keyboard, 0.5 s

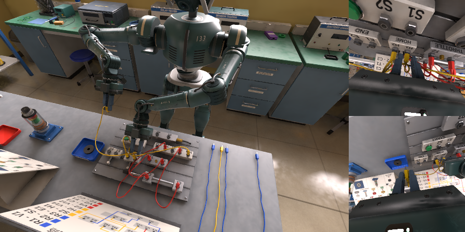R -307 543 539, -16 80 -58, 96 0 -26, 13. L -164 642 358, -18 72 -67, 96 -1 -27, 23. Base. Camera 710, 1 74 67, 100 -1 0

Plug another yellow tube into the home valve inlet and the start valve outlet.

R> x13 L> d10 r58 w36 i9 l2
